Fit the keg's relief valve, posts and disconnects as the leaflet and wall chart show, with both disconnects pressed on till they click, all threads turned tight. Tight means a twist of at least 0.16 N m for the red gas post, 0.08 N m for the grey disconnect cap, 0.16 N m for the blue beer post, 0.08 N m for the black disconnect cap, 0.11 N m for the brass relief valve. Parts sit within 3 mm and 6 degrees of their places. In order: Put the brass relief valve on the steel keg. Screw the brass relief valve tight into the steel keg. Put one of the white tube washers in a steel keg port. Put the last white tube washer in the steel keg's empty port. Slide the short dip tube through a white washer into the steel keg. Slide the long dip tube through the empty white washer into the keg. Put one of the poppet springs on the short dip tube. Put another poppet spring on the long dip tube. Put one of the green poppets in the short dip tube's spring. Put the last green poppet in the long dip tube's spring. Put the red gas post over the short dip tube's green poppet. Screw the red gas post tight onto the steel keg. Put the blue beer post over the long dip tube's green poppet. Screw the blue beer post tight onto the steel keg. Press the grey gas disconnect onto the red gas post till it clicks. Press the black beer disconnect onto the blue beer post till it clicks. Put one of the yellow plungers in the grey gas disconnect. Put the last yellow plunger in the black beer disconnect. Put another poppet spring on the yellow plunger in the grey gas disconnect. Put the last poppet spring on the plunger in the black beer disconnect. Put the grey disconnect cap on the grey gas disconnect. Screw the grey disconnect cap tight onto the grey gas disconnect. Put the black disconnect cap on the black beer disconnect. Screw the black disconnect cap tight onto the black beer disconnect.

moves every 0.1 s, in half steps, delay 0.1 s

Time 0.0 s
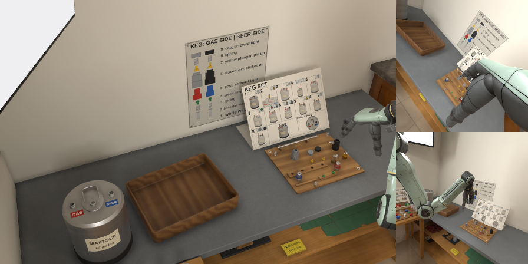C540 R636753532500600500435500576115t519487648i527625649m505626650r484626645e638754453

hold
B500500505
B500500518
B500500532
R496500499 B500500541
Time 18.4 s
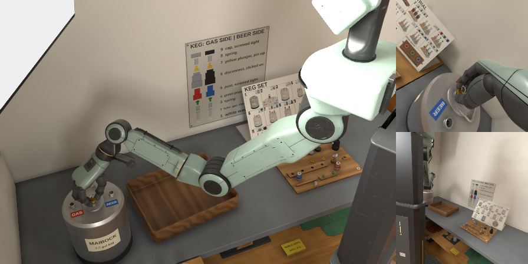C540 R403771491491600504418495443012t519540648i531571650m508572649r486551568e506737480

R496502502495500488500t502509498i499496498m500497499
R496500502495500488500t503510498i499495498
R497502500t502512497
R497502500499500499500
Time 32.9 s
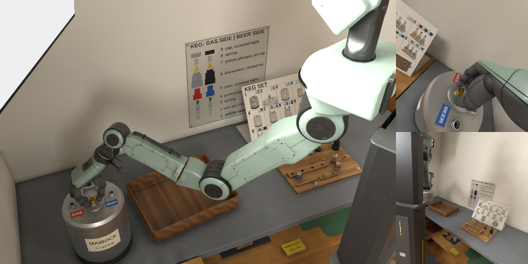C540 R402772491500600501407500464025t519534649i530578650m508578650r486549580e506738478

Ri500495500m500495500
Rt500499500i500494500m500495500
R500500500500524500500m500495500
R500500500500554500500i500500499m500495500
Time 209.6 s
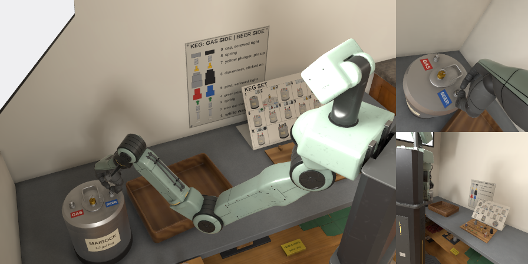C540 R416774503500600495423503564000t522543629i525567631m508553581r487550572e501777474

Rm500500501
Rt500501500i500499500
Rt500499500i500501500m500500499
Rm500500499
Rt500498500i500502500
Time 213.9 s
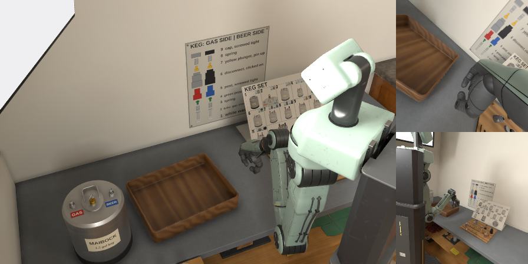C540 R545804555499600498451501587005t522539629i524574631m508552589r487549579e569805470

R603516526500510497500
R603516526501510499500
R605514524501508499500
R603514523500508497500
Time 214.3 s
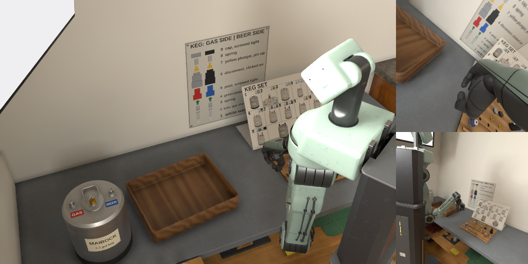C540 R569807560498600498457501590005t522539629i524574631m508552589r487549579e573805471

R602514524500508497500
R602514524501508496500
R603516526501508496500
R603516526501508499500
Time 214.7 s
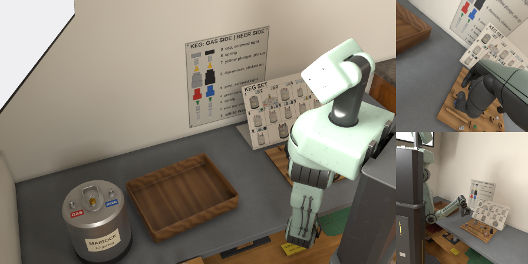C540 R595811566499600499463501593005t522539629i524574631m508552589r487549579e581803478

R602514524501508499500
R603514523501508499500
R603514523501508499500
R602514524500508497500
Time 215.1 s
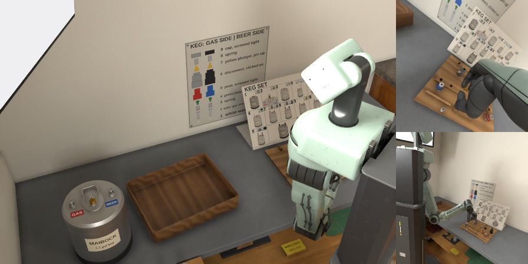C540 R618814571499600500468500595005t522539629i524574631m508552589r487549579e590800484

R599516524500508497500
R583526521503508497500
R562538515503506497500
R532538507
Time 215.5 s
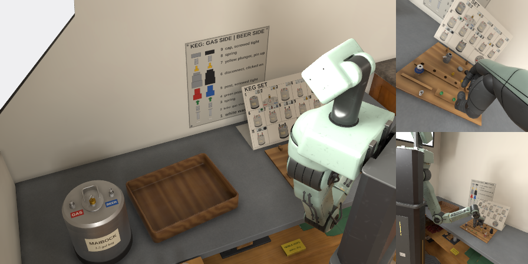C540 R637820576499600500474500596005t522539629i524574631m508552589r487549579e598797488

R506530503
R496516502
hold
R499500501
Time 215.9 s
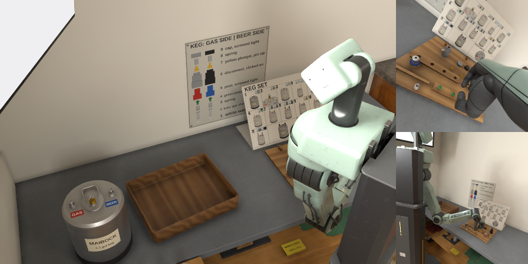C540 R638825576500600500474500596005t522539629i524574631m508552589r487549579e598797487

hold
R500500500
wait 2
R499518501
R497536503
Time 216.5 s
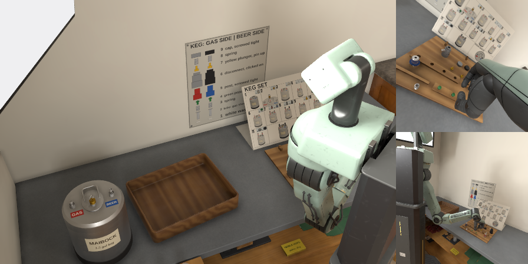C540 R638826576500600500474500596005t522539629i524574631m508552589r487549579e598797487

R496542502
R497540500
R499530499
R500518500
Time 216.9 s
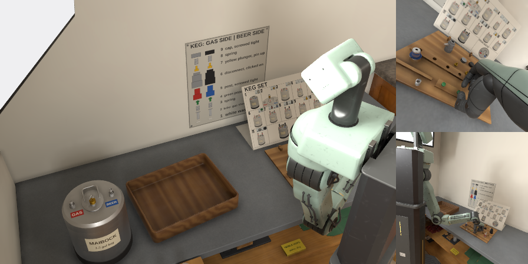C540 R638834576500600500474500596005t522539629i524574631m508552589r487549579e596798486

R500508500
hold
hold
Rt500502500i500498500
Rt500505500i501495500
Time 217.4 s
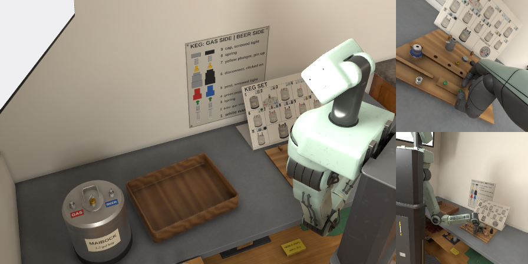C540 R638836576500600500474500596004t522539629i524574631m508552589r487549579e596798485

Ri501495500
Rt500504500i501494500
Rt500498500i500495500
Ri500495500
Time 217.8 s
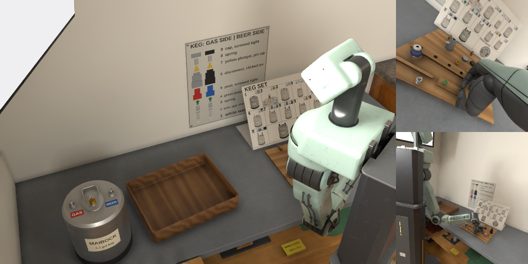C540 R638836576500600500474500596000t522543629i525568631m508552589r487549579e596798485

Rt500501498i500498498
Rt501505498i501498498m500500497r500500497
Rm500500496
Ri500497498r500500496
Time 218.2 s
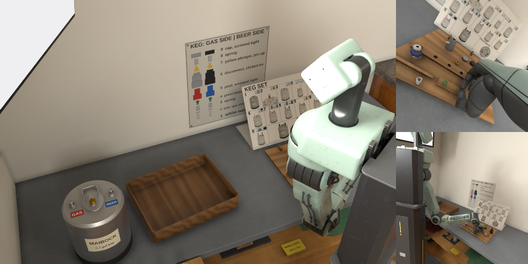C540 R638836576500600500474500596000t522542629i525566631m508552587r487549578e596798485

R500500500i500496498m500500496r500500497
Rt500504498m500500496r500500497
Rm500500496r500500497
Rm500500496r500501497
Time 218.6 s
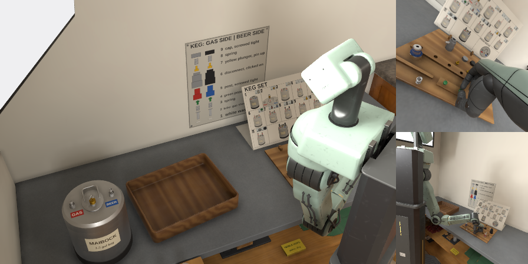C540 R638836576500600500474500596000t522543629i525566631m508552583r487549574e596798485

R500496500
R500488500m500501498r500501498
R496472502
R486456504m500501499r500501498
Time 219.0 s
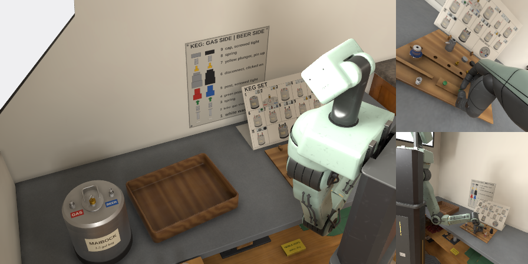C540 R638835576500600500474500596000t522543629i525566631m508553579r487550571e596798485

R454454512
R420460520499502501500
R404466524
R402468525500502500500
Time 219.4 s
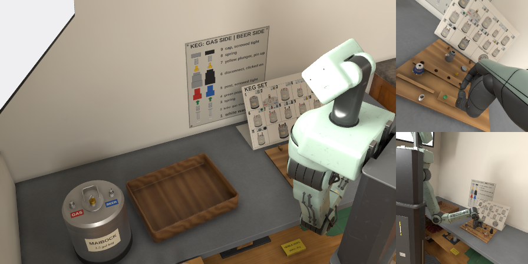C540 R628825579500600500474500597000t522543629i525566631m508554578r487551569e593799486

R402468525
R402468525
R402470525
R402470525500502500500
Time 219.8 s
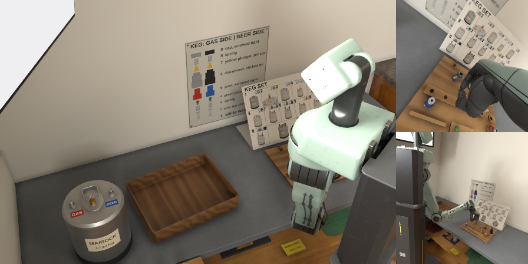C540 R603817585501600500476500597000t522543629i525566631m508554578r487551569e583800488

R402468525
R402468525
R405468525500500503500
R404468524500502503500
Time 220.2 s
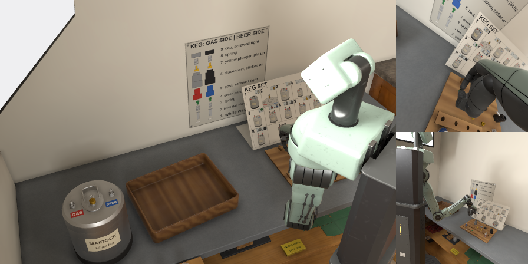C540 R581810591501600500477500597000t522543629i525566631m508554578r487551569e577799493

R402468525
R402468525
R402468522
R402468519
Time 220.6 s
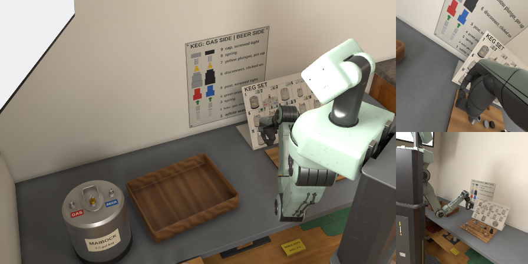C540 R562804596500600500478500597000t522543629i525566631m508554578r487551569e571797498

R400468512501502501500
R400468504
R399468495
R400468488
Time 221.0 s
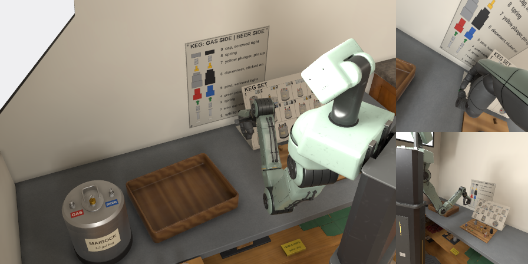C540 R539797599500600500479500598000t522543629i525566631m508554578r487551569e562793504

R401468481500502500500
R404470473
R406470467
R407470460499500501500
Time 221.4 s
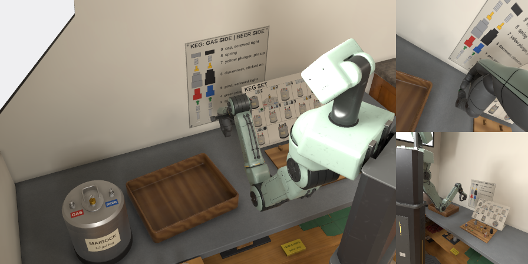C540 R515789594500600500480500598000t522543629i525566631m508554578r487551569e548790506

R409472458
R409472458500502500500
R407472457
R407470457
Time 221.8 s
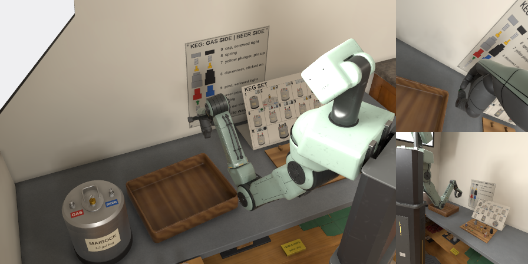C540 R497783585500600500481500598000t522543629i525566631m508554578r487551569e539787506

R410470457499500501500
R410470457
R410472457
R407472457500502500500
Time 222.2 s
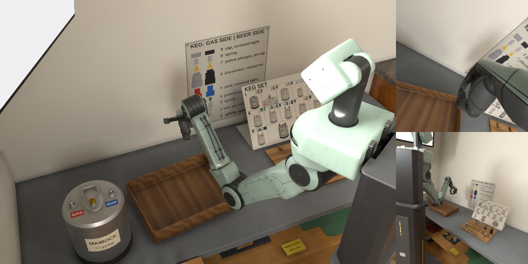C540 R473776574500600500482500598000t522543629i525566631m508554578r487551569e522781503

R407470457
R408470455
R411472455
R411474455500502500500
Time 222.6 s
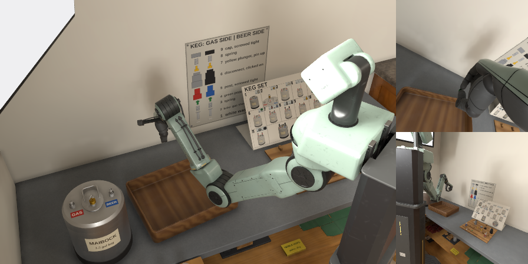C540 R453770565500600500483500598000t522543629i525566631m508554578r487551569e509773499

R411474450
R415478442
R419482438500500503500
R421484432500502503500
